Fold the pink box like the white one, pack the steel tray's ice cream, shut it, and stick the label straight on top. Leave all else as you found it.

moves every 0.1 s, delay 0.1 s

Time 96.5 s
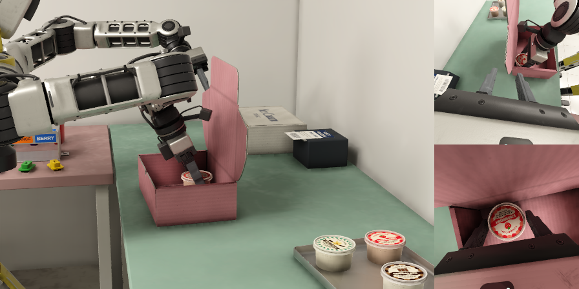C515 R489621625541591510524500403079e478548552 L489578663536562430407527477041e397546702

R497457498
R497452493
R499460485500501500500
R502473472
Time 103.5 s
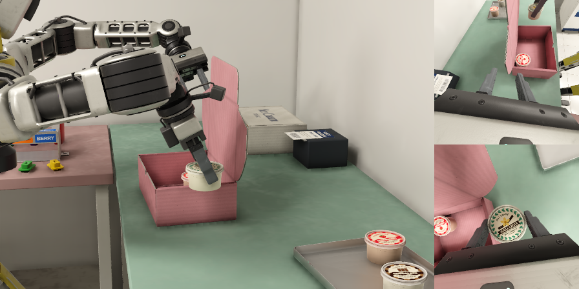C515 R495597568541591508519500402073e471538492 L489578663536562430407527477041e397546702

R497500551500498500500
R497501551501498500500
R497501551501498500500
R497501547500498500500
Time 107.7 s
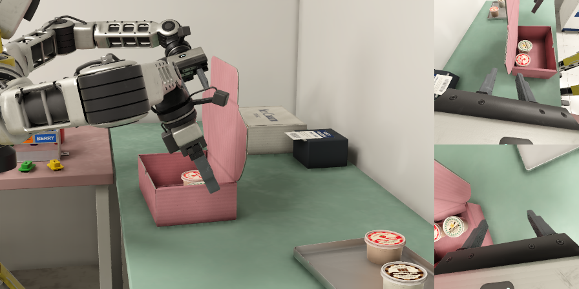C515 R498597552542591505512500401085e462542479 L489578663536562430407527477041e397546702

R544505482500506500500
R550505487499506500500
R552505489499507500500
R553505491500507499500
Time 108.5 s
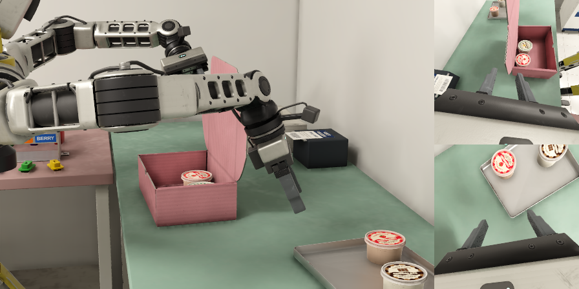C515 R538602538542591497493500400085e468544485 L489578663536562430407527477041e397546702

R553505492500506499500
R549505493500505500500
R545504494500505500500
R533503496500504499500
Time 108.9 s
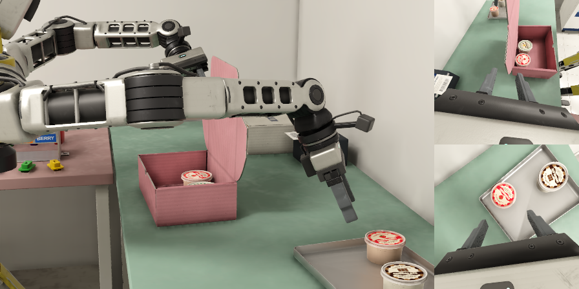C515 R560604534541591493484500401085e477547500 L489578663536562430407527476041e397546702

R516501499
R504500501 L500500500
hold
hold
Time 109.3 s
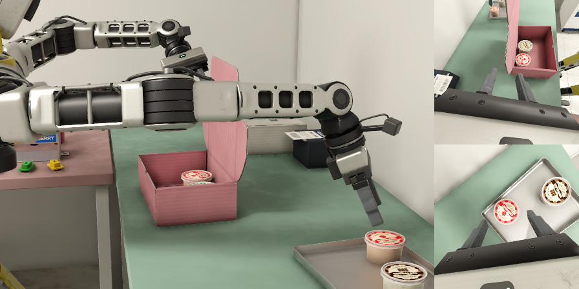C515 R569605532541591492480500402085e480550509 L489578663536562430407527477041e397546702

hold
hold
R500500501
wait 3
R506513500
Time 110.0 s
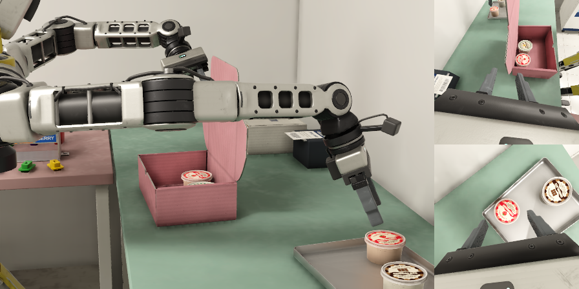C515 R569605533541591491480500402085e480550509 L489578663536562430407527477041e397546702

R511526498
R513530498
R511525498
R506520499
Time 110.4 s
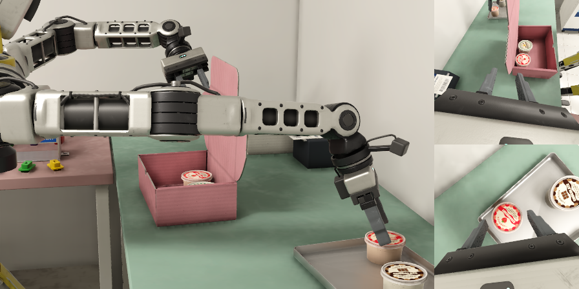C515 R573615532541591492480500402085e482556515 L489578663536562430407527477041e397546702

R503515499
R501508500
hold
hold
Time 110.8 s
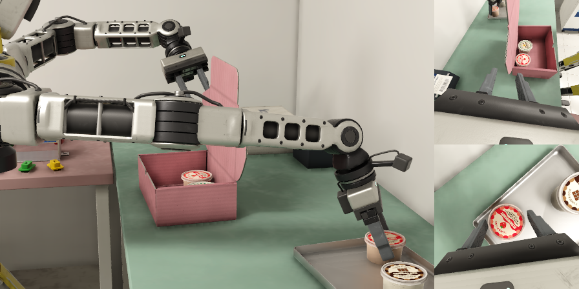C515 R575620532541591491480500402085e482561519 L489578663536562430407527477041e397546702

R501500500500500500497
R501500499500500500496
R500500500500500500497
hold
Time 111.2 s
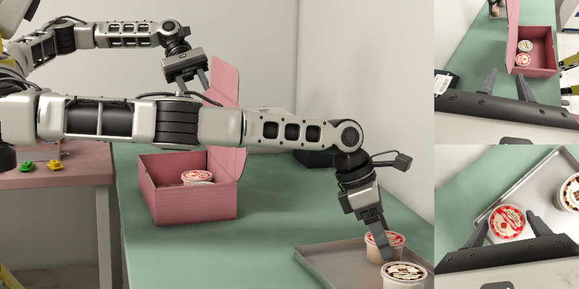C515 R575620532541591492481500402079e483561520 L489578663536562430407527477041e397546702

R500499500500500500497
hold
R500500500500500500497
hold
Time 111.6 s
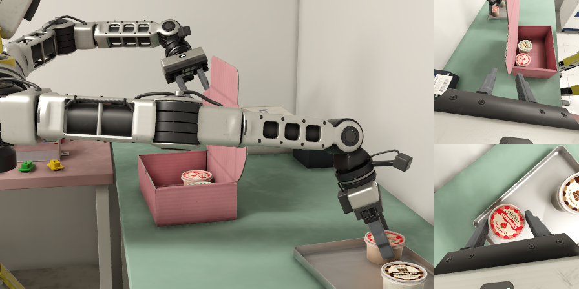C515 R575620532541591491480500402073e483561520 L489578663536562430407527477041e397546702

R500500500500500500497
hold
R500500500500500500497
hold
R500498500
R499485500
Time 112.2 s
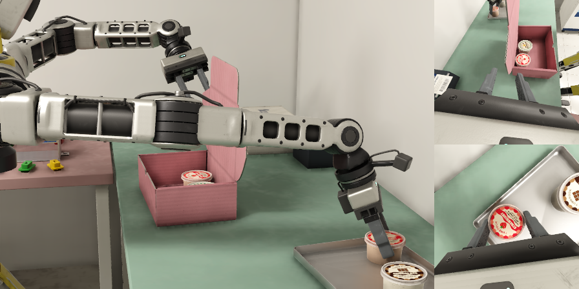C515 R575620532541591491481500402070e483561520 L489578663536562430407527477041e397546702

R497471501
R489468502
R479474503500498500500
R468482505500497500500
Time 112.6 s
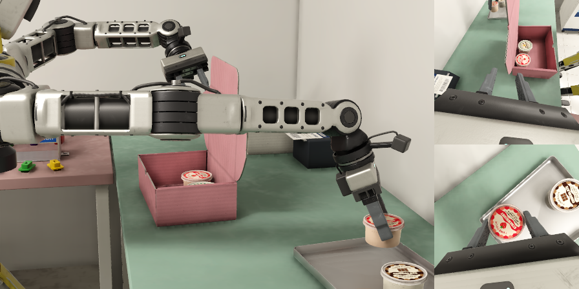C515 R573611532541591491481500402070e482555514 L489578663536562430407527477041e397546702

R459487508500496500500
R452491510500496500500
R449493510501495501500e481486465
R448494510501495501500e481490469
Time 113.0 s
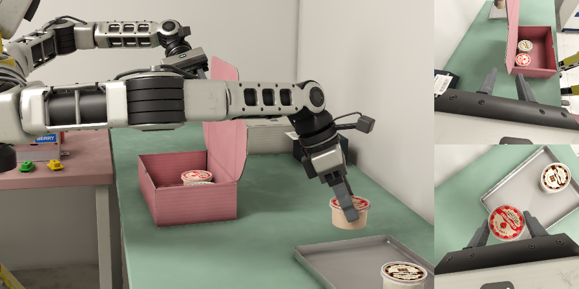C515 R556604535543590493486500401070e475547496 L489578663536562430407527477041e397546702

R448494510500495501500
R447494510500495501500
R447494511500495501500
R448494511500495501500
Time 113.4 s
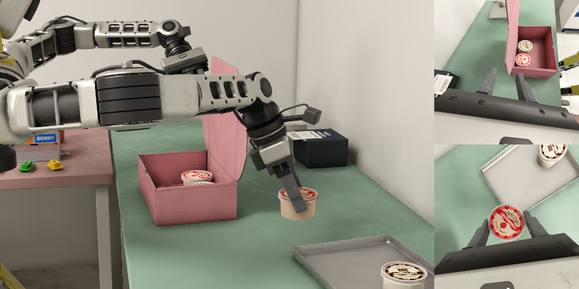C515 R534601539543590497493500400070e467544484 L489578663536562430407527477041e397546702

R449494511500495501500
R449494511500495500500
R451494513500496500500e492494493
R456495519500496501500
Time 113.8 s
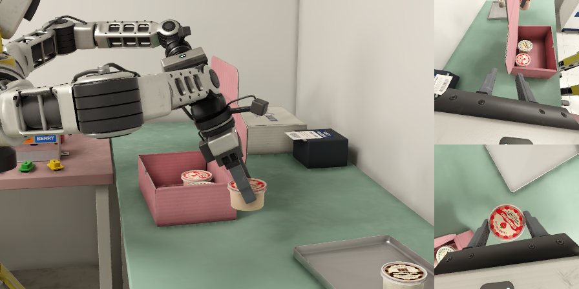C515 R511599544543590500500500400070e461544477 L489578663536562430407527477041e397546702

R462497527500495501500
R469499535500495501500
R475500541500496501500
R480501546500496501500
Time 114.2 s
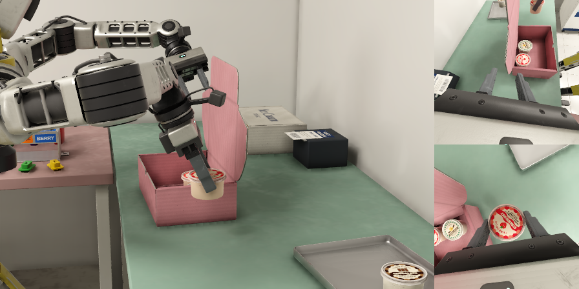C515 R494597555543590503507500400070e464540482 L489578663536562430407527477041e397546702

R483501548500496500500e523484549
R483501548500496500500e519485551
R483500548500496500500e515489552
R483500549500496500500e512492552
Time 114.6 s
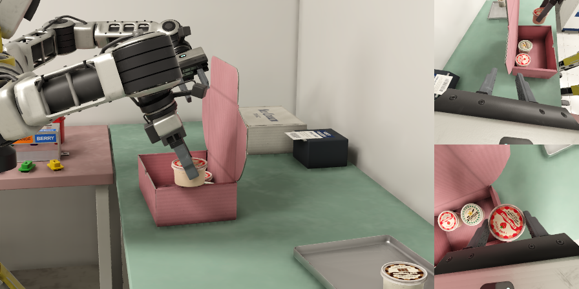C515 R486597575542591505513500401070e474533502 L489578663536562430407527477041e397546702

R483500549501495500500e508495551
R482501548501495500500e504497550
R483501548500496500500e501498550
R483500548500496500500e497500551
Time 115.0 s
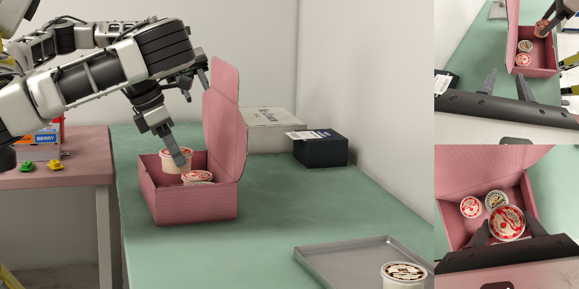C515 R478598596542591508519500402070e478531525 L489578663536562430407527477041e397546702

R484500545501496500500e495501544
R490501528
hold
R500499500
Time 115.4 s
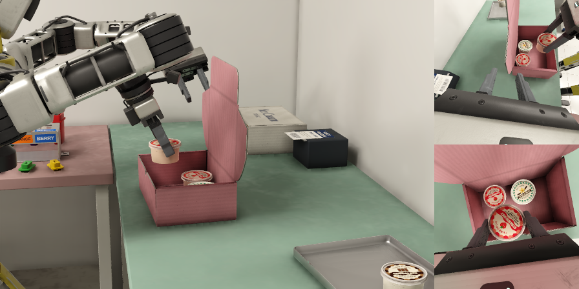C515 R472598614541591510523500403070e476531543 L489578663536562430407527477041e397546702

hold
hold
hold
R501500499
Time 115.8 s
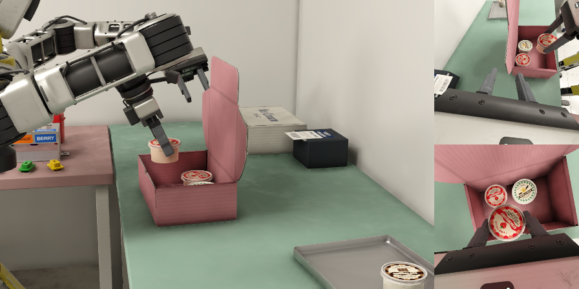C515 R472598614541590510524500403070e476531543 L489578663536562430407527477041e397546702

hold
hold
hold
R502520499
R503540498
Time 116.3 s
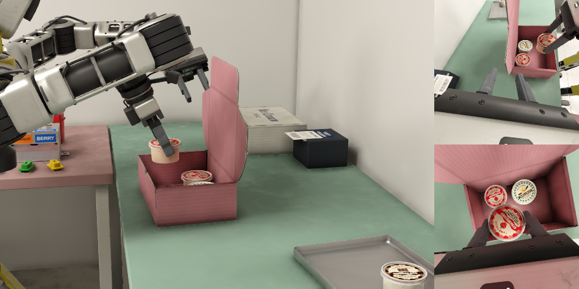C515 R472598614541590510524500403070e476531543 L489578663536562430407527477041e397546702

R502546498
R500540500
R499530500
R500520500500500500509
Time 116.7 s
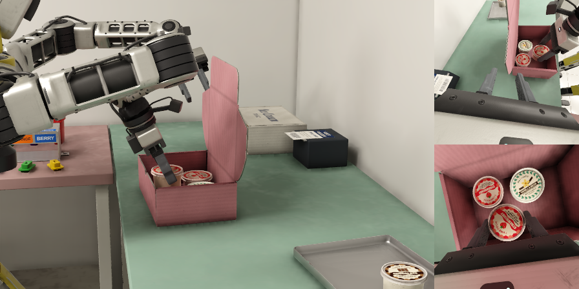C515 R473615613541590510523500403070e478540546 L489578663536562430407527477041e397546702

R500510500
R500499500
R499477499
R499456498
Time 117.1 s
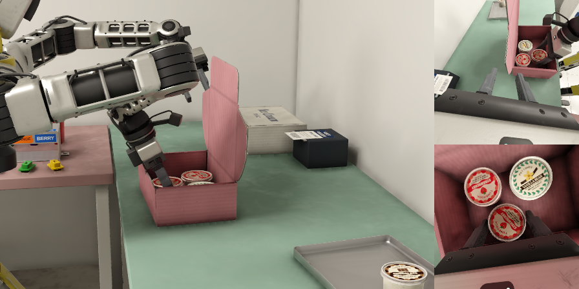C515 R473620613541590510524500403079e479543547 L489578663536562430407527477041e397546702

R500452493
R503460486499501501500
R508473473499503501500
R513485462500504500500
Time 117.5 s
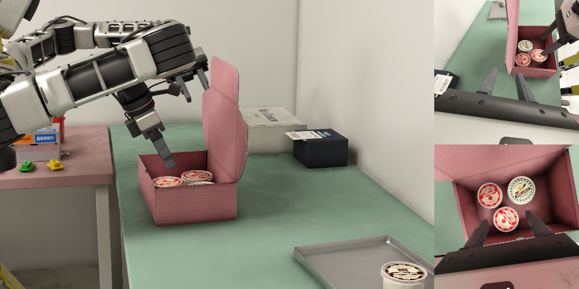C515 R473602610541591510523500403079e477533540 L489578663536562430407527477041e397546702

R517493454500504500500e500495451
R519497450500504500503e497498447
R519499448500504500500e493503446
R519500448499505500500
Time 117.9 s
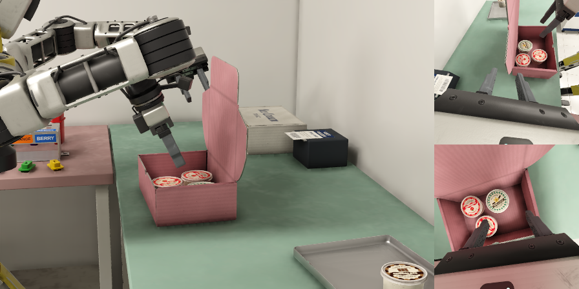C515 R479598594541591508518500402079e477531520 L489578663536562430407527477041e397546702

R519499448499505500500
R519499448500505500500
R519499448500505500500
R520499449499505500500
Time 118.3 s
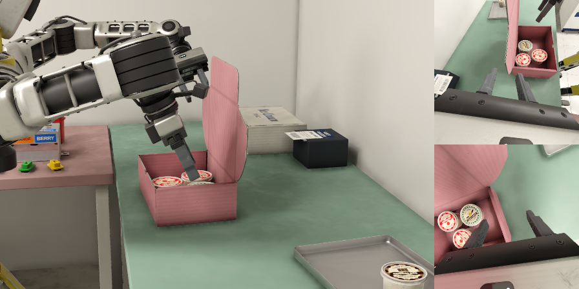C515 R488597569542591505511501401082e471535495 L489578663536562430407527477041e397546702

R522500451499505500500e473514459
R527501455500506500500
R534502461500507499500
R540503465499508500503
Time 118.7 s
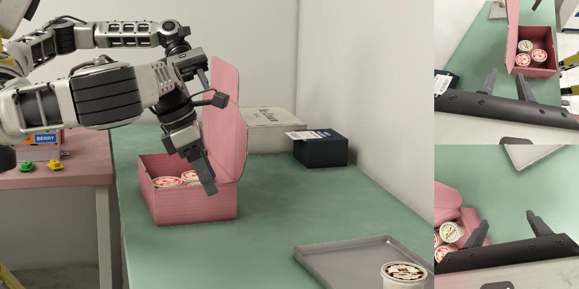C515 R498597547542591502503501400082e460542476 L489578663536562430407527477041e397546702

R544504468499508500500
R545505470500508500500
R546505471500508499500
R546505471500508499500e507498507
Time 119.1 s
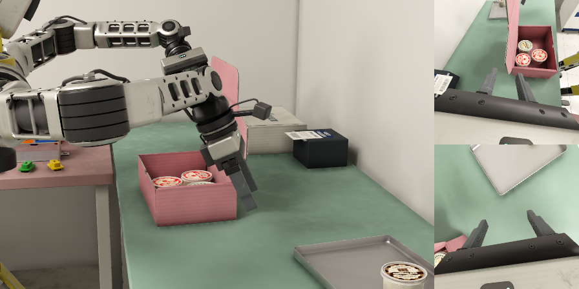C515 R517599533541591497491500400085e458546473 L489578663536562430407527477041e397546702

R547505471500508499500
R547504471500509499500
R546505472500509500500
R547504472500508500500
